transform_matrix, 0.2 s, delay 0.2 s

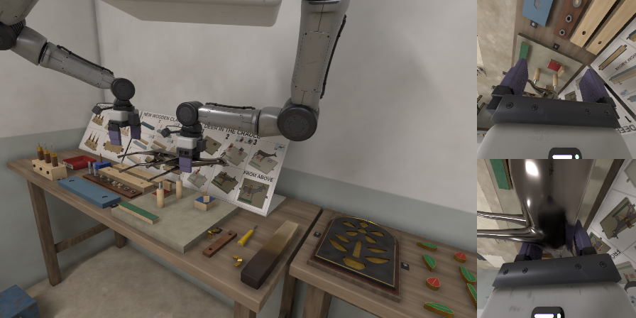R 255 83 181, 1 4 -100, 99 -16 0, 52. L 330 335 235, 0 0 -100, 98 -21 0, 90. Base. Camera -512 -125 467, 95 6 -31, 8 -100 6
right matrix: 0.158 0.987 0.006 0.255 0.987 -0.158 0.037 0.083 0.038 0.000 -0.999 0.181; gripper: 0.052
left matrix: 0.212 0.977 0.000 0.330 0.977 -0.212 0.005 0.335 0.004 -0.001 -1.000 0.235; gripper: 0.090
base: 0.000 0.000 0.000

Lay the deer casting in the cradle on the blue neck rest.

right matrix: 0.160 0.987 -0.003 0.258 0.986 -0.160 0.041 0.091 0.040 -0.009 -0.999 0.178; gripper: 0.042
left matrix: 0.212 0.977 0.000 0.330 0.977 -0.212 0.003 0.334 0.003 -0.001 -1.000 0.235
